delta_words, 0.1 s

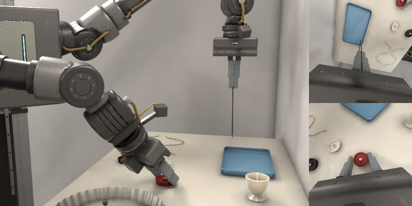R 21 278 693, 51 74 43, 65 0 -76, 44. L 210 96 876, -1 100 0, -98 -1 21, 1. Camera 298, 0 17 99, 100 1 0

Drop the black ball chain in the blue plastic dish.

R right 0 close 3 L right 25 down 6 near 24 tipaway 0 close 1
